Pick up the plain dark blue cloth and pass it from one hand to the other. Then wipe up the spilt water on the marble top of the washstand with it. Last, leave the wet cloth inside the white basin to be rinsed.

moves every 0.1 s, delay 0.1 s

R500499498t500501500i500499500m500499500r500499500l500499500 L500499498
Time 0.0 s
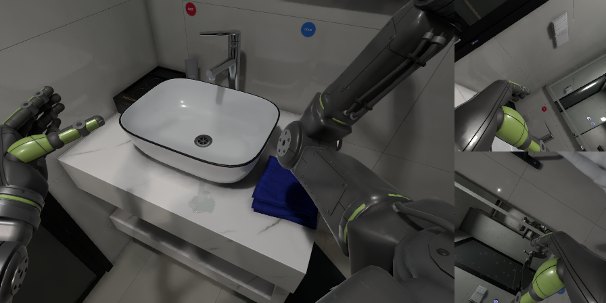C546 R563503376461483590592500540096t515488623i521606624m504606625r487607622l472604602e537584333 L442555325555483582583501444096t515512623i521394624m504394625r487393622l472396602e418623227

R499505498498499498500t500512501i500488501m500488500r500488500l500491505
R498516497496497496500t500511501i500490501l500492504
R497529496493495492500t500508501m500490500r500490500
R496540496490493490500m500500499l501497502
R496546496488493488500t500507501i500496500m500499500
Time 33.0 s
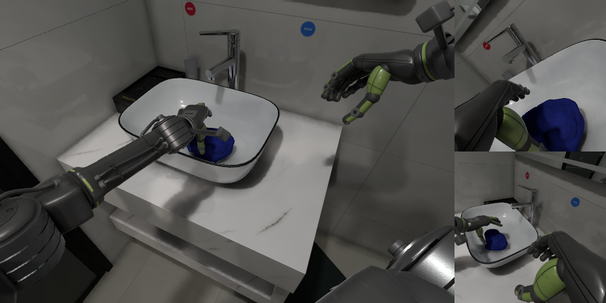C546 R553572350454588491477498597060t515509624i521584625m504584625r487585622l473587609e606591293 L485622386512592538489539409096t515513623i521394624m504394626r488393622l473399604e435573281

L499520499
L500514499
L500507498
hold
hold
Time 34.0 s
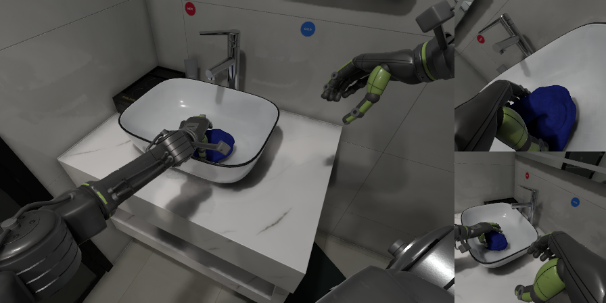C546 R553572350454588491477498597060t515509624i521584625m504584625r487585622l473587609e606591293 L484630385512592538489539409089t515502624i521399626m504398626r488398622l472405607e438579280

Lt500496500m500504500l500502501
Lt500494500i500503500m500504500r500505500l500508501
Lt500494500i500505500m500504500r500505500l500505501
Lm500504500l500505500
Lt500495500i500504500m500504500r500505500l500504500
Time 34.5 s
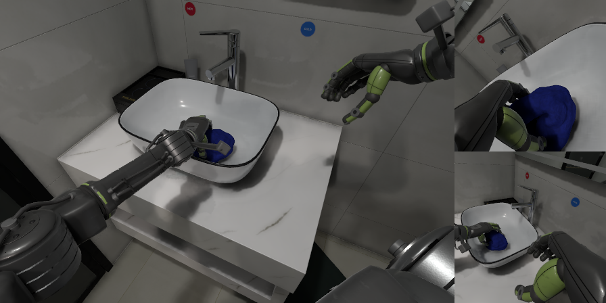C546 R553572350454588491477498597060t515509624i521584625m504584625r487585622l473587609e606591293 L484630385512592538489539409074t515494624i521406626m504404626r488406622l472414609e438579280

Lt500496500i500504500m500505500r500505500l500505500
Lt500496500i500504500m500505500r500505500l500505500
Lt500496500i500504500m500505500r500505500l500505500
Lt500496500i500504500m500505500r500505500l500505500
Lt500496500i500504500m500505500r500505500l500505500
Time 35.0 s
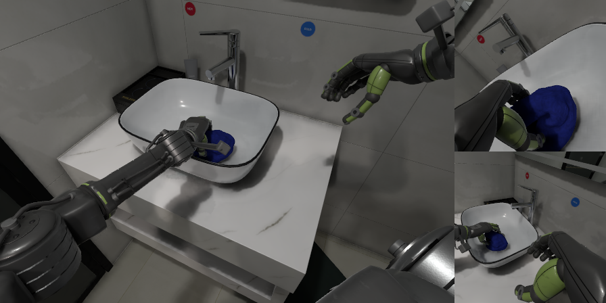C546 R553572350454588491477498597060t515509624i521584625m504584625r487585622l473587609e606591293 L484630385512592538489539409063t515489624i521412626m504411626r488413622l472421609e438579280

Lt500496500i500504500m500505500r500505500l500505500
Lt500496500i500504500m500505500r500505500l500505500
Lt500496500i500505500m500505500r500505500l500505500
Lt500501500i500505500m500505500r500505500l500505500
Li500505500m500505500r500505500l500505500
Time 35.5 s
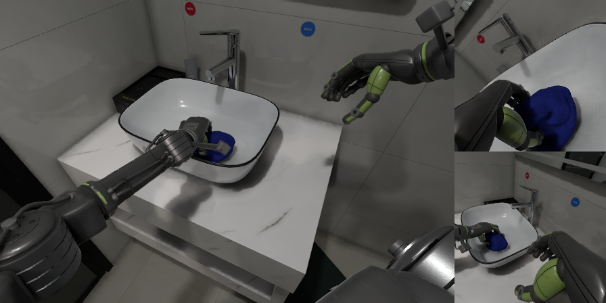C546 R553572350454588491477498597060t515509624i521584625m504584625r487585622l473587609e606591293 L484630385512592538489539409051t515484624i521419626m504419626r488421622l472429609e438579280

Li500505500m500506500r500505500l500505500
Li500505500m500506500r500505500l500505500
Li500505500m500506500r500505500l500505500
Li500506500m500506500r500505500l501505500
Li500506500m500506500r500505500l501505500
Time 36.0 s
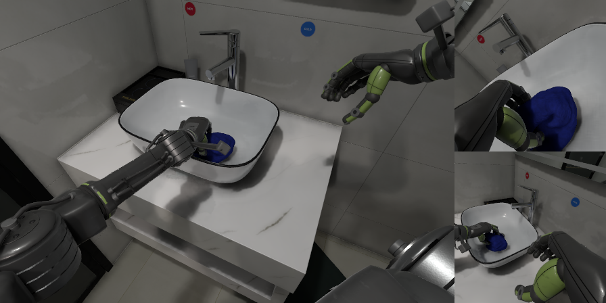C546 R553572350454588491477498597060t515509624i521584625m504584625r487585622l473587609e606591293 L484630385512592538489539409046t515487624i521426626m504427626r488428622l472436609e438579280

Li500506500m500506500r500505500l500505500
Li500506500m500506499r500505500l500505500
Li500506500m500507499r500505500l500505500
Li500507499m500506499r500505500l500505500
Li500507500m500506500r500505500l500505500
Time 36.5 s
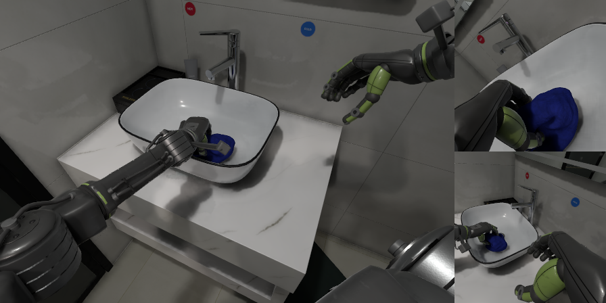C546 R553572350454588491477498597060t515509624i521584625m504584625r487585622l473587609e606591293 L484630385512592538489539409039t515488624i521434626m504435626r488436622l472444609e438579280

Li500507500m500505500r500505500l500505500
Li500506500m500506500r500505500l500505500
Li500508499m500506499r500506500
Li500508499m500507499r500506500
Li500508499m500507499r500506500
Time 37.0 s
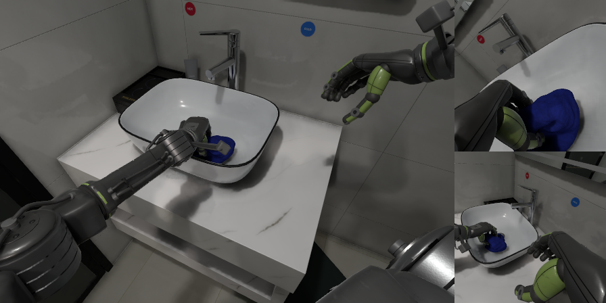C546 R553572350454588491477498597060t515509624i521584625m504584625r487585622l473587609e606591293 L484630385512592538489539409033t514489624i521441626m504441626r488443622l472451609e438579280

Li500508499m500506499r500506499
Li500508499m500507499r500506499
Li500508498m500507499r500506499
Li500507498m500507499r500504500
Lt501484499i499506498m501503498
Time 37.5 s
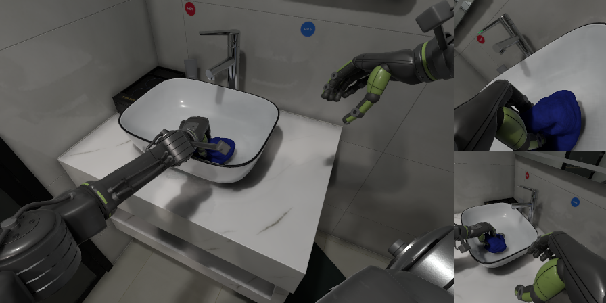C546 R553572350454588491477498597060t515509624i521584625m504584625r487585622l473587609e606591293 L484630385512592538489539409029t514492624i521448626m503448626r487451622l472451609e438579280

Lt502470496i498512496m501505497
Lt503458491i498519492m501509495
Lt504457488i498522490m501512494
Lt505460487i498523489m501514493
Lt505460487m501515493r502507496
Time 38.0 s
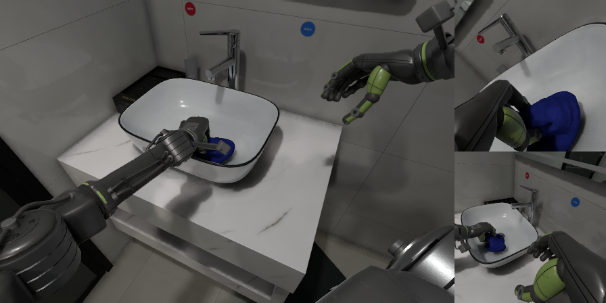C546 R553572350454588491477498597060t515509624i521584625m504584625r487585622l473587609e606591293 L484630385512592537489539408018t513481624i520449626m504448627r487450623l472451609e438579280

Lt505460487
hold
Lr501505497
Lt504459486
hold
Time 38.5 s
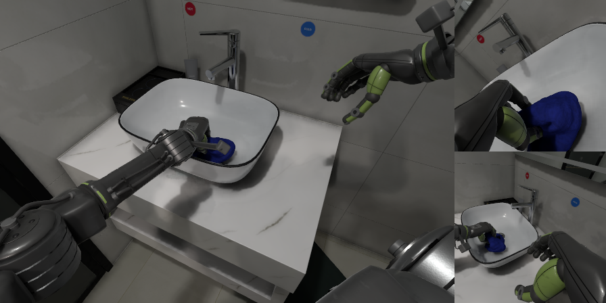C546 R553572350454588491477498597060t515509624i521584625m504584625r487585622l473587609e606591293 L484630385512592537489539408016t515481624i522450626m509449627r488451622l472451609e438578280

Lr500504498
L499490499501500499500
L498479498501499498500
L495465497502498497500
L494453496502497496500r501505498e479480501
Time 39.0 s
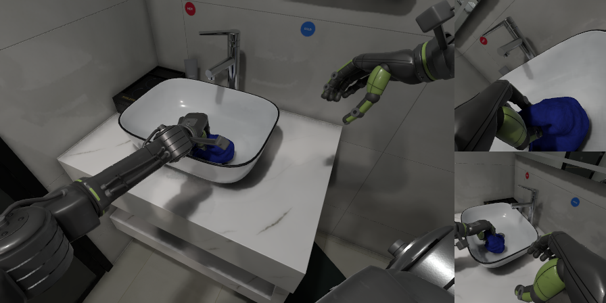C546 R553572350454588491477498597060t515509624i521584625m504584625r487585622l473587609e606591293 L484624385513592538491539408016t515480624i522450626m509449627r487451622l472451609e436577280

L494447495502497496500e480474502
L495447495502498496500
L494447495502497496500
L494447495502497496500
L492448491502497495500e484473498
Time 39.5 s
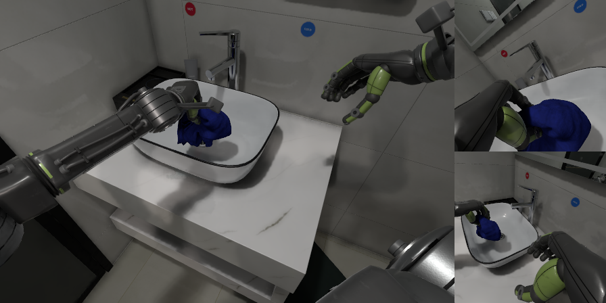C546 R553572350454588491477498597060t515509624i521584625m504584625r487585622l473587609e606591293 L481597383517590541498542409016t514480624i522450626m509448627r487451622l472451609e425566280

L487451486502497495500e478469494
L481461476502497495500e469477488
L475472467502497494500e461489481
L471488460501497495500
L470492457502497495500
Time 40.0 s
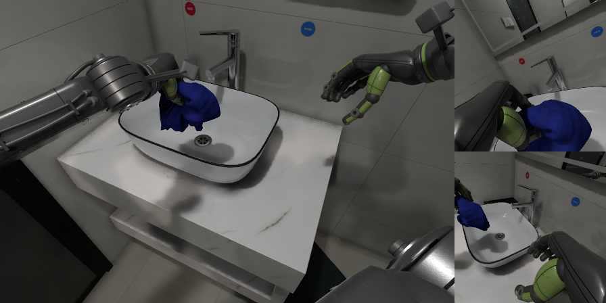C546 R553572350454588491477498597060t515509624i521584625m504584625r487585622l473587609e606591293 L472577372523586545507544411016t513480624i522450626m509448628r487451622l472451609e411554274

L469499456502497496500
L469501457501497496500
L471508459501497495500
L474519463501497495500
L481533473502497495500
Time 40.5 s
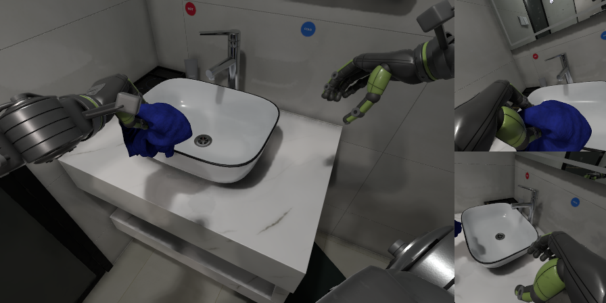C546 R553572350453588491477498597060t515509624i521584625m504584625r487585622l473587609e606591293 L457579350528583548516545412016t513480624i522450626m509448628r487451622l472451609e390560257

L490543486502497495500
L497543495501497496500
L500535498501497497500
L500521499r502506497e503515496
L500508498
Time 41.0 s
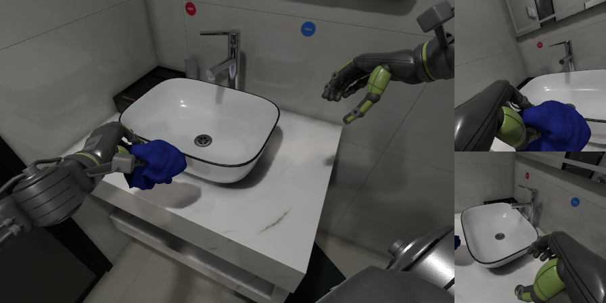C546 R554572350454588491477498597060t515509624i521584625m504584625r487585622l473587609e607591293 L453599345531580551524545414016t512480624i522450626m509448628r487451622l472451609e387577247

hold
hold
Lr501505497
hold
hold
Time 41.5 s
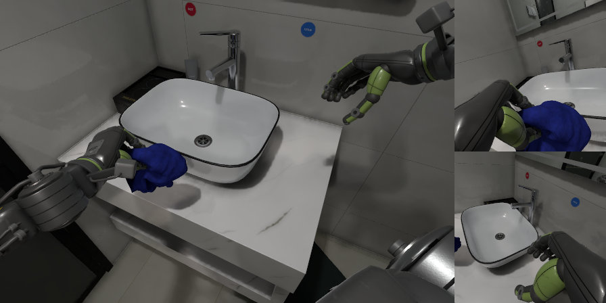C546 R554572350454588491477498597060t515509624i521584625m504584625r487585622l473587609e606592293 L453600345531580551524545414016t512480624i522450626m509448628r487451622l472451609e387578247

L501504500
L504513501
L507525502
L509533503
L509537501e513525499
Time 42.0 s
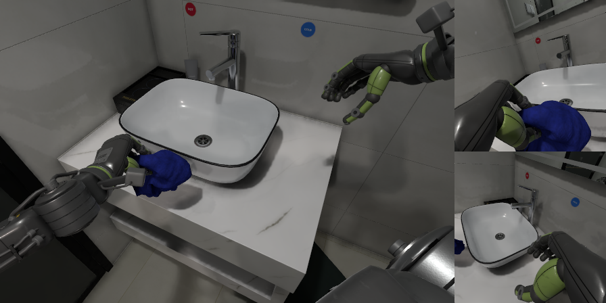C546 R554572350454588491477498597060t515509624i521584625m504584625r487585622l473587609e606592293 L455608346531580551524545414016t512480624i522450626m509448628r487450622l472451609e389583247

L506537498e511523496
L502536495
L500535492
L498533491
L497533491
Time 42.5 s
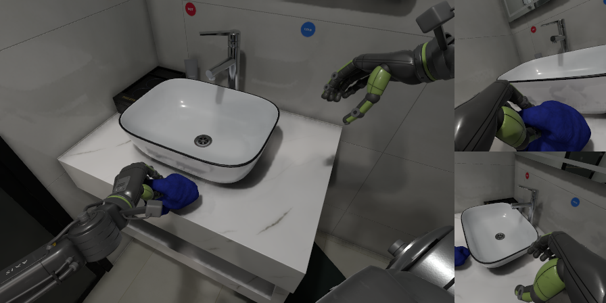C546 R553572350454588491477498597060t515509624i521584625m504584625r487585622l473587609e606592293 L458628344531580551524545414016t512480624i522450626m509448628r487450622l472451609e394595244

L501527498e509514495
L505519508
L508510517
L510507520
L510506521r501504498
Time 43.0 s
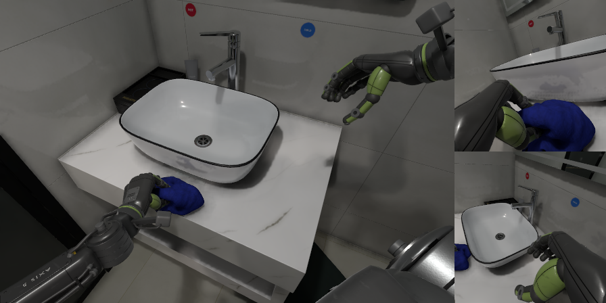C546 R554572351454588491477498597060t515509624i521584625m504584625r487585622l473587609e606592294 L460637348531580552524546415015t513480624i522450626m509448627r487451622l472451609e399602244

L509507522
L509507522
L509507521
L507507516
hold
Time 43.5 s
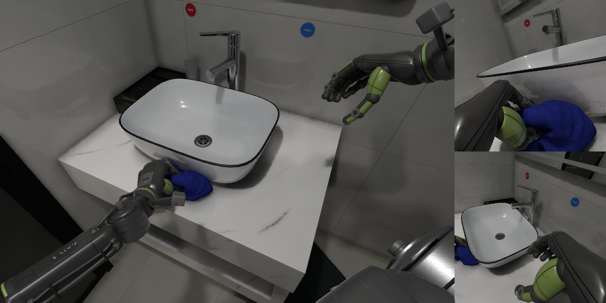C546 R554572351453588491477498597060t515509624i521584625m504584625r487585622l473587609e606592293 L465637359531580552524546414015t513480624i522450626m509448627r487451621l472451609e407601253

hold
hold
L502506499497493500500e507501505
L504505496493486501500e513501510
L505504494490483502500r501504498e518503511
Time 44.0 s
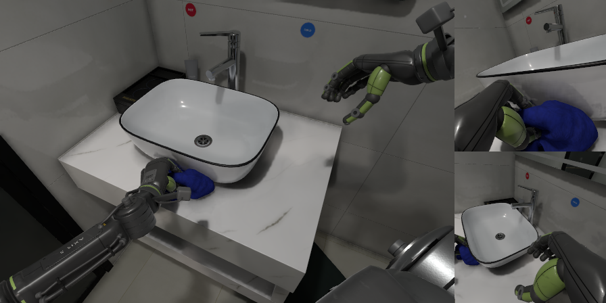C546 R554572351454588491477498597060t515509624i521584625m504584625r487585622l473587609e606592293 L466637359528581551529544415015t512479624i522450626m509448627r487450622l472451609e409601255

L506503494490483502500
L504503494490483502500t507460486
L500503495491485501500
L492503500494490501500
L485503504
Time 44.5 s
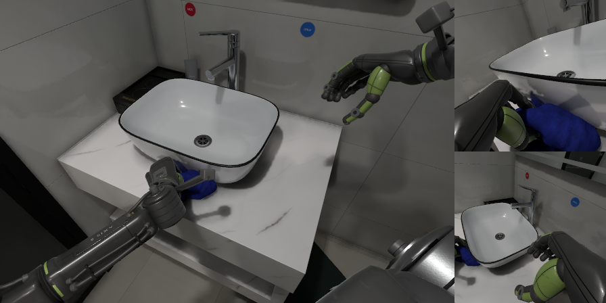C546 R553572350453588491477498597060t515509624i521584625m504584625r487585622l473587609e606592293 L467637357512589543551532420015t511479624i522451625m509448627r487449622l472451609e418602261

L480503506
L479503507
L479503508e492493501
L480503508
L479503508
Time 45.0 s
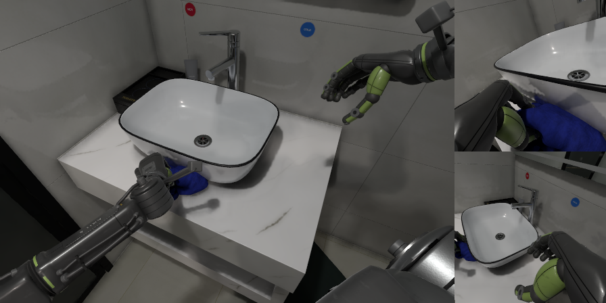C546 R553572350454588491477498597060t515509624i521584625m504584625r487585622l473587609e606591293 L458637361511590543552531421015t511479624i522451625m509448627r487449622l472451609e416599261

L480503508
L479503508
L480503507
L480503507
L479503508
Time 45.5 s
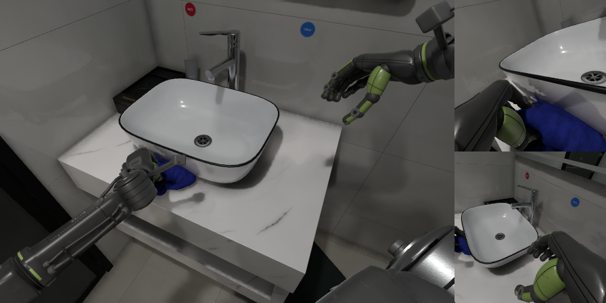C546 R553572350454588491477498597060t515509624i521584625m504584625r487585622l473587609e606591293 L449637365511590542552531420015t511479624i522451625m509448627r487449622l472451609e413597261

L479503508
L479502507
L477502504
L476501501e490493497
L474499495
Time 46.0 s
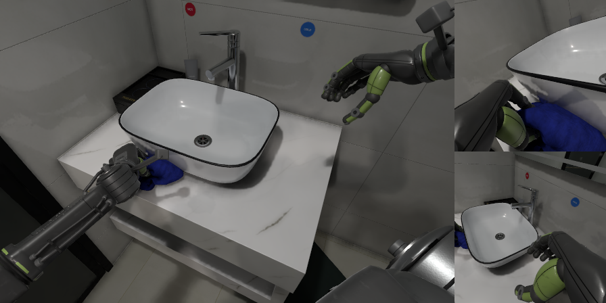C546 R553572350453588491477498597060t515509624i521584625m504584625r487585622l473587609e606592293 L439637369511590542552531420015t511479624i522451625m509448627r487449622l472451609e410595261

L474498489
L476497485
L478495485
L486496490
hold
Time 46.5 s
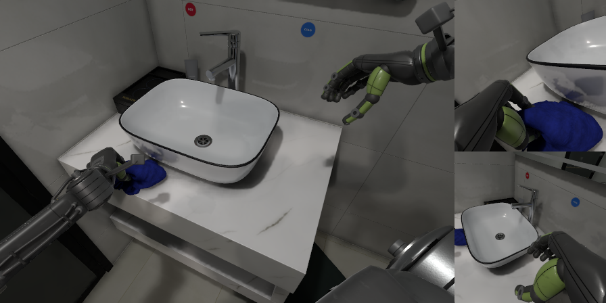C546 R553573350454588491477498597060t515509624i521584625m504584625r487585622l473587609e606592293 L427636363510590542552531421015t511479624i522451625m509448628r487449622l472451609e402593255

hold
L500498499
hold
L501500501499494498500
L502503504498486496500
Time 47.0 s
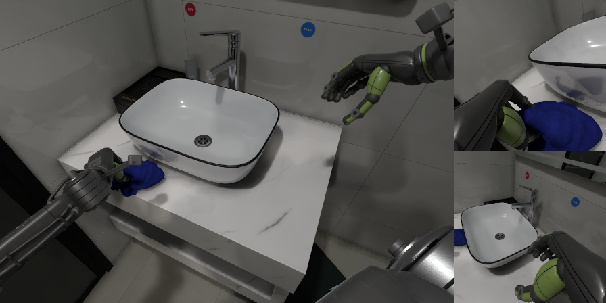C546 R554573350454588491477498597060t515509624i521584625m504584625r487585622l473587609e606592293 L427636363510590542553530421015t511479624i522451625m509448628r487449622l472451609e401593254

L505504507497482495500
L506504508497482495500e524500520
L508503510497485495500
L510503512498488496500
L512503513498491498500r501505498
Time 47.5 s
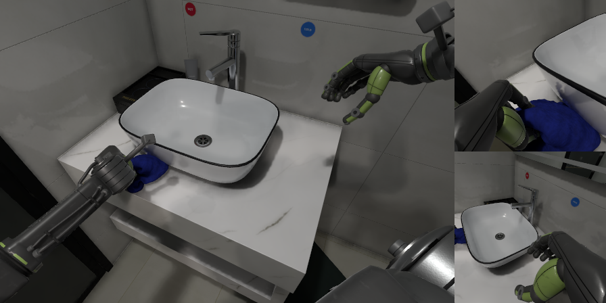C546 R553572350454588491477498597060t515509624i521584625m504584625r487585622l473587609e606592293 L430637368507592539576520438015t509479624i522451625m509448627r487449622l472451609e411594262

L513503512499494499500
L515503508499496499500e519494513
L516503502500497499500e512492510
L517502497e506493506
L518502494e502494504
